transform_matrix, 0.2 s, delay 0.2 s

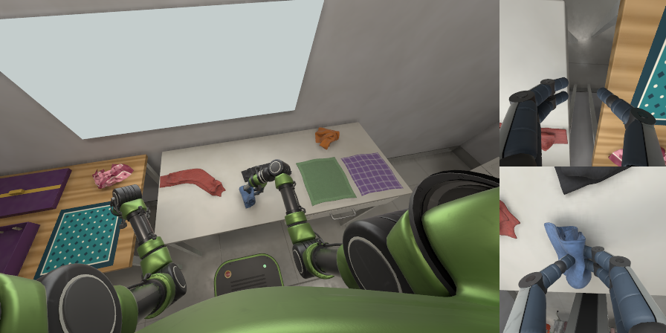R 472 -101 868, 2 18 -98, -8 -98 -18, 6, tips 0 -19 145, 12 4 147, -12 5 147. L 439 455 882, 0 0 -100, 3 100 0, 42, tips 0 30 145, 12 -29 147, -12 -29 147. Base. Head -11 57. Camera 102 -12 1701, 53 -10 -84, -19 -98 0
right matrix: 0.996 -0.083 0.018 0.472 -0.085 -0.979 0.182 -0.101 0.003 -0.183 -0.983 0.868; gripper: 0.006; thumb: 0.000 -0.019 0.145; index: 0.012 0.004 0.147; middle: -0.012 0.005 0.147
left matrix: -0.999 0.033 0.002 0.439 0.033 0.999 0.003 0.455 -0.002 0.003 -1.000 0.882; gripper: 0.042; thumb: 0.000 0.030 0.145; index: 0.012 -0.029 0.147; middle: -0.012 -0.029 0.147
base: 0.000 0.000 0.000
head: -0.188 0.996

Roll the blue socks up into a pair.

right matrix: 0.995 -0.099 0.008 0.455 -0.099 -0.990 0.104 -0.136 -0.002 -0.104 -0.995 0.871; gripper: 0.000; thumb: 0.000 0.008 0.133; index: 0.012 -0.017 0.136; middle: -0.012 -0.015 0.135
left matrix: -0.999 0.033 0.001 0.439 0.033 0.999 0.003 0.455 -0.001 0.003 -1.000 0.882
